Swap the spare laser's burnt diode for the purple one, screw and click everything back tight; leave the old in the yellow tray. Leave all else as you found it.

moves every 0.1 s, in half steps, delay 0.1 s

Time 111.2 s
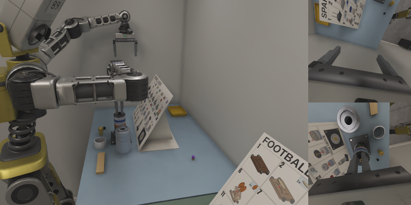C521 R461596470500600500402500481012e487543402 L459541556500600500403500475110e392502534

hold
R502482499500506500500
R504466495500514500500
R514468475500534500500
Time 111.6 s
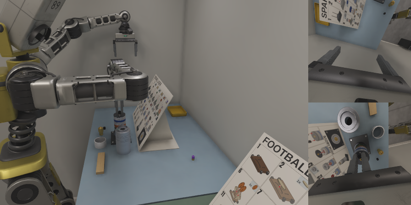C521 R461592469500600500401500485012e487541402 L459541556500600499403500475110e392502534

R526480450500556500500
R540492429500578500500
R547504417500592500500e507496406
R549512413498596501500e501500400
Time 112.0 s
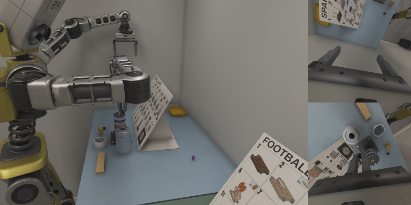C521 R469590455500600501408500539012e489540386 L459541556500600499403500475110e392502534

R549516413498596501500e493502402
R546520419498590501500e488506409
R541524428500582500500
R535534438500576500500
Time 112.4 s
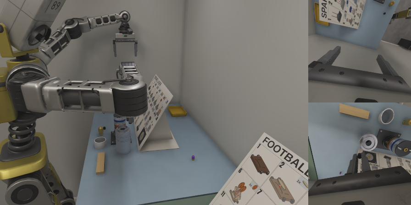C521 R478593439500600500447499585012e487541370 L459541556500600499403500475110e392502534

R529544448497568499500
R525560457497554499500
R522576464500538500500
R516594471502518499500
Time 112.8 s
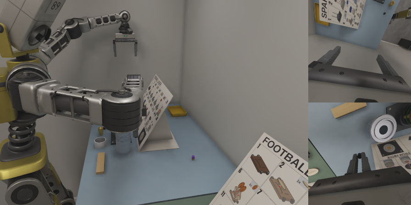C521 R484607428499600500494500600012e483547356 L459541556500600499403500475110e392502534

R512604480
R505596488500500500500
R502576495
R500550500
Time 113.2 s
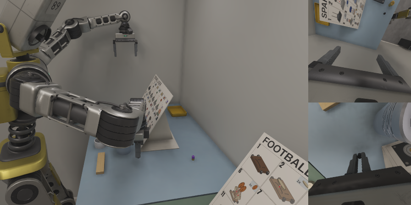C521 R486627425500600500496500600012e481555355 L459541556500600500403500475110e392502534

R498530501
R500512500
R500504500
hold
hold
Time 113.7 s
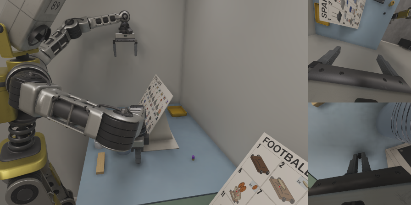C521 R486631425500600500496500600012e481556355 L458541556500600500403500475110e392502534

R500504500500500500515
hold
hold
hold
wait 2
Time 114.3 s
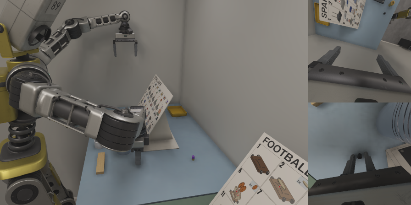C521 R486631425500600500496500600027e481556355 L459541556500600500403500475110e392502534

R500476500500508500500e502484499
R500448500500518500500
R497420504500534500500
R493402513500546500540
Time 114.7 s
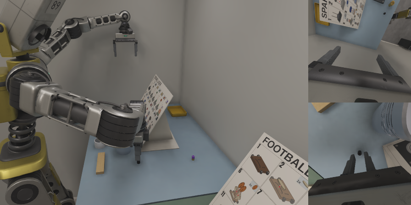C521 R486621425500600500510500600027e482552354 L459541556500600500403500475110e392502534

R489400522500550500540
R484408529498548501540
R478420541498546501521
R474434550500544500500
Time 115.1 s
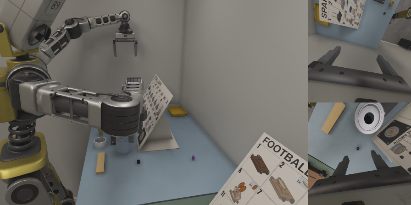C521 R483603430500600500541500591078e483547357 L459541556500600500403500475110e392502534

R468452560500544500500e520476564
R464468569500544500500e519482576
R456478584500548500500e515486594
R449482597500554500500e510486610
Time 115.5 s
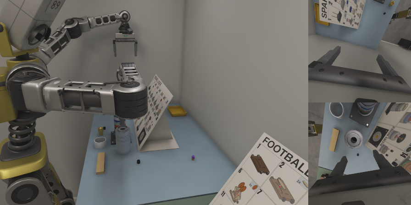C521 R475592447500600500572500569079e488542376 L459541556500600500403500475110e392502534

R446484603501558502500
R445486601503558501500
R451496591502552499500
R460506578500544500500
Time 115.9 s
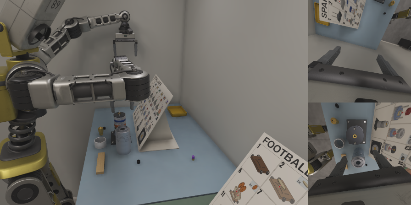C521 R463590468500600500594500534079e487540400 L459541556500600500403500475110e392501534

R476516549500530500500
R488522520502516499500
R497516504
hold
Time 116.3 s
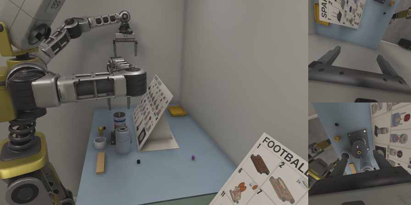C521 R460593475500600500598500519079e485541408 L459541556500600500403500475110e392501534

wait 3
R500500500
hold
hold
R498514501
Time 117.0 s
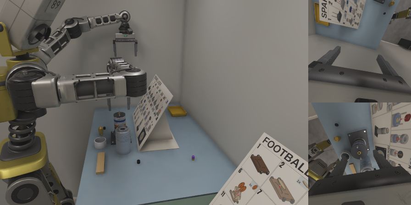C521 R460593475500600500598500519079e485541407 L459541556500600500403500475110e392501534

R497530504
R499556503
R500572500
R499564498
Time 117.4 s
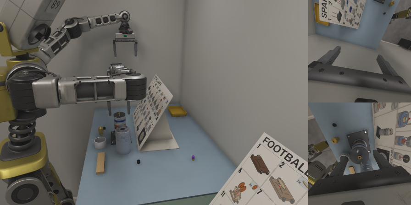C521 R459604475500600500598500519079e485547408 L459541556500600500403500475110e392501534

R500544500
R500522500
hold
R500500500
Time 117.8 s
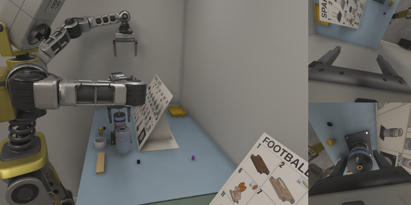C521 R459610475500600500598500519079e485550408 L459541556500600500403500475110e392501534

R500500500500502500500
hold
hold
R500500500500500500460
R500500500500500500460
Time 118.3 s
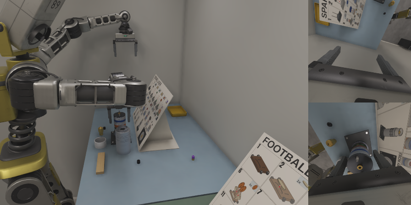C521 R459611475500600500598500519079e485550408 L459541556500600500403500475110e392501534

R500500500500500500460
R500500500500500500490
R500500500500500500490
R500500500500500500490
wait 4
R500484500
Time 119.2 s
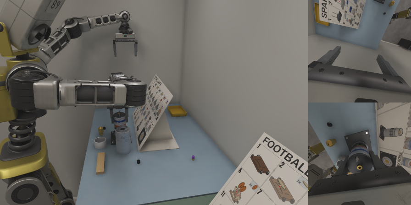C521 R459611475500600500598500519058e485550408 L459541556500600500403500475110e392501534

R500466500
R501440502
R500422500
R499414503500498500500
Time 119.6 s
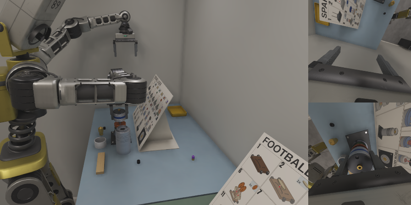C521 R459601475500600500598500518058e485544408 L459541556500600499403500475110e392501534

R497420511500496500500
R493444529498494501500
R488474549498494501500
R480506569500494500500
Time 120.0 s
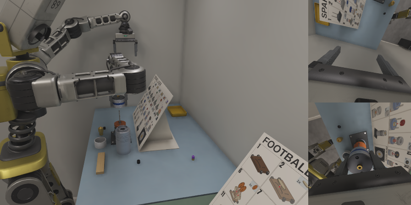C521 R459588478500600500598500521058e484539411 L459541556500600500403500475110e392501534

R477528577502492499500
R479546572502492499500
R484560560502492499500
R488578547502492499500
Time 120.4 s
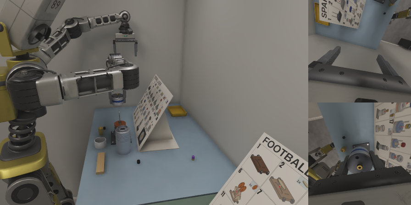C521 R454595495500600499596500527058e475543428 L459541556500600500403500475110e392501534

R490594537500490500500
R493608526500490500500
R495614516502490499500
R497602508502490499500
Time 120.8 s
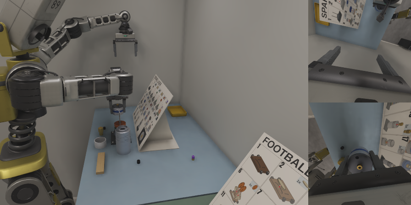C521 R452616503500600499594501534058e469554434 L459541556500600500403500475110e392501534

R499580503502492499500
R500554500
R500530500
R500512500
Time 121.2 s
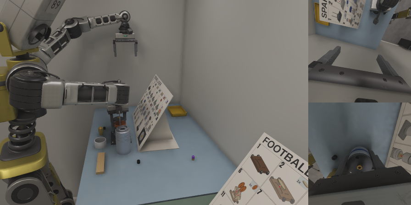C521 R452631503500600500592500538058e467561435 L459541556500600500403500475110e392501534

hold
hold
R499504498500500500513
hold
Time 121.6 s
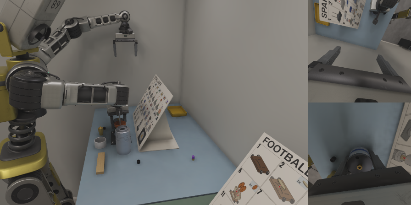C521 R452632503500600500592500538071e467561435 L459541556500600500403500475110e392501534

hold
hold
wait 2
R500474500
R500444500
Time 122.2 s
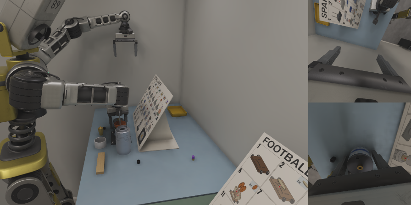C521 R452632503500600500592500538071e467561435 L459541556500600499403500475110e392501534

R502412499 L500500500502500499500
R503390496498502501500
R509388486498504501500
R514400475500504500461
